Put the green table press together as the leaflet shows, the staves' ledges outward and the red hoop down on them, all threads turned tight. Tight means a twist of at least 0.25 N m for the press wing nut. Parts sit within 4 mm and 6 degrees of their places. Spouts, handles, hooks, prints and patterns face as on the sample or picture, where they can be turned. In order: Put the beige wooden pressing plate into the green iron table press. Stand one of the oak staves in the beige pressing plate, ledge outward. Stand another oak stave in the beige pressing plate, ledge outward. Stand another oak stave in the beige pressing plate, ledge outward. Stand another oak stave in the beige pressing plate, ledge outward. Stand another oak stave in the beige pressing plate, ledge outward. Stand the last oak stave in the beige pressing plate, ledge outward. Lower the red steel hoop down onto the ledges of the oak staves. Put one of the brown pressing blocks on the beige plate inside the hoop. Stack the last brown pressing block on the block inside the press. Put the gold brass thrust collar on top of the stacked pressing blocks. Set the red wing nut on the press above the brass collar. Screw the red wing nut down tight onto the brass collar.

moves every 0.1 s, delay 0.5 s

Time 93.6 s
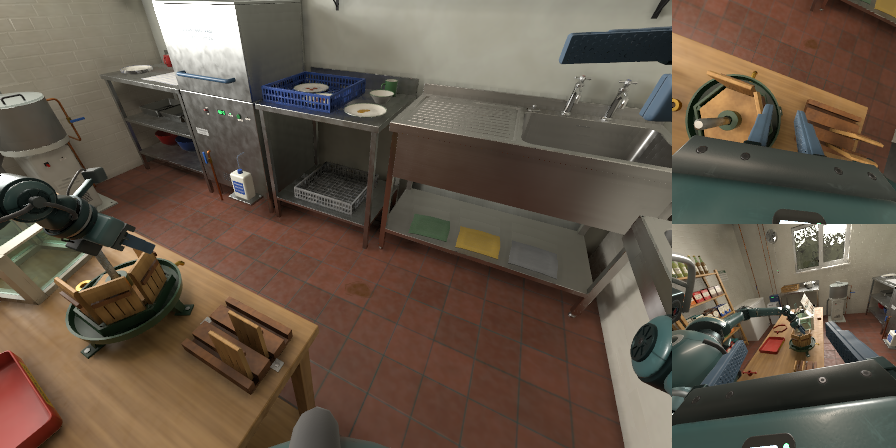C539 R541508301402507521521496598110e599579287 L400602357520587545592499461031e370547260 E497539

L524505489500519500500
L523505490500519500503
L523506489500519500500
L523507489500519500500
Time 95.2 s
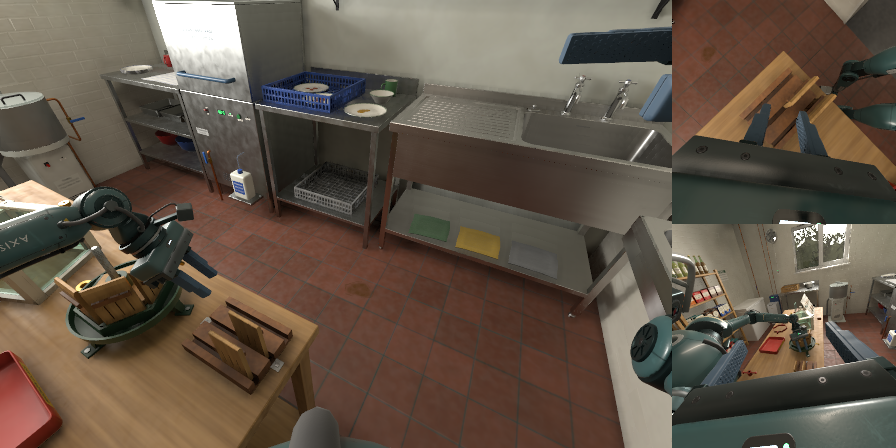C539 R541508301402507521521496598110e599579287 L438612339550587502504500400037e378554272 E497539

L514510492500514500500
L510508494500510500500
L507505496500507500500
L505504498500505500500
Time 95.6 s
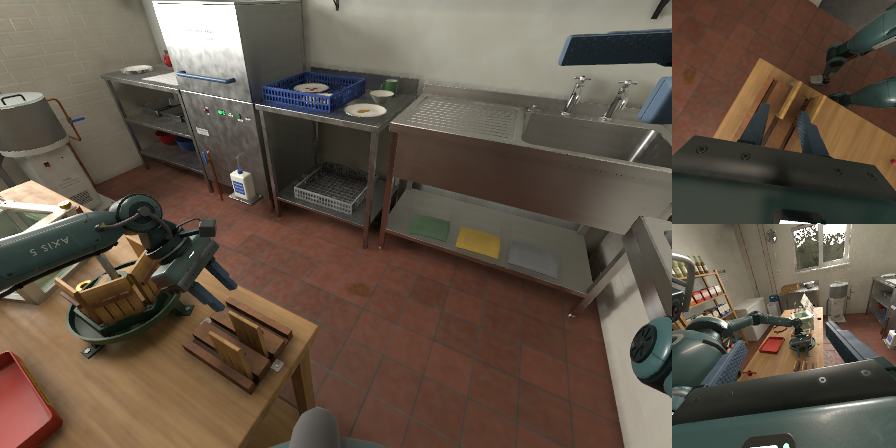C539 R541509301402507521521496598110e599579287 L447617335549586488477500403040e382557278 E497539

L503502499500503500500
hold
hold
L500500500
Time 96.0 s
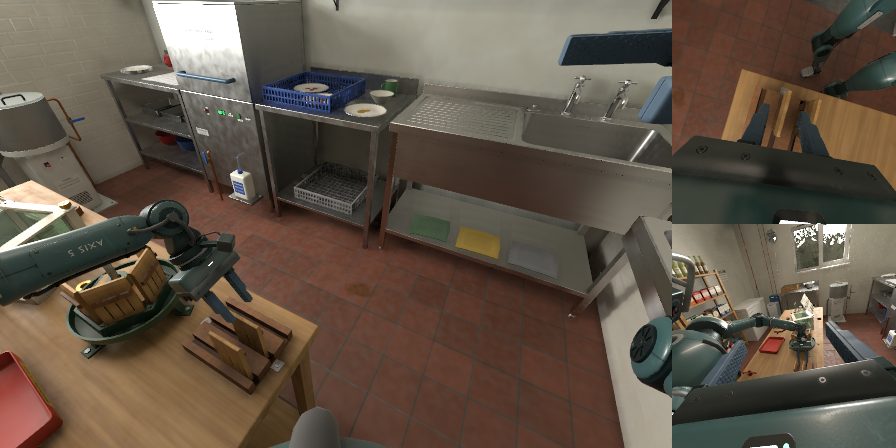C539 R541509301402507521521496598110e599579287 L452621332545587478457500410040e387559282 E497539

hold
hold
L499507500
L499514499500500500491
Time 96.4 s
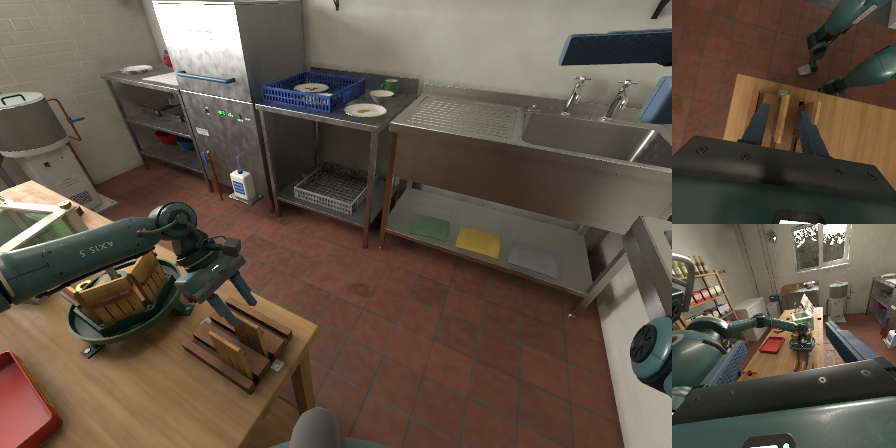C539 R541509301402507521521496598110e599579287 L454622331544587476452500412040e389560283 E497539

L499519499
L499520500500500500490
L499519500
L500516500
L500509500
L500503500
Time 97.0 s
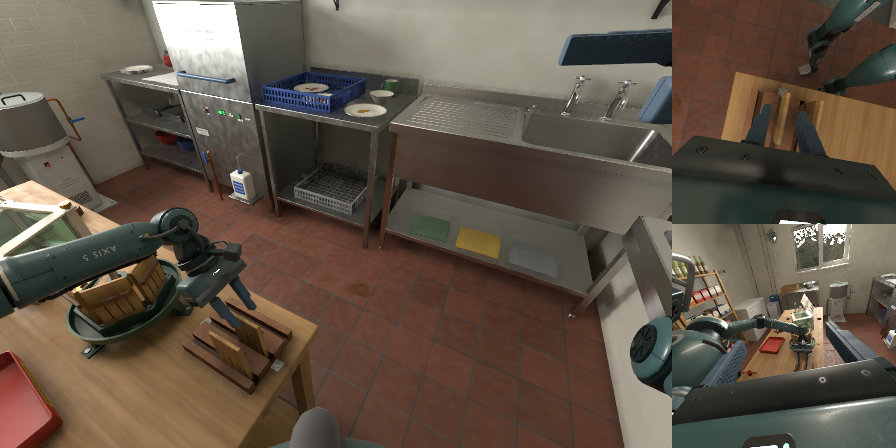C539 R541509301402507521521496598110e599579287 L454626331544587476452500412031e389561283 E497539

hold
L500500500500500500475
hold
hold
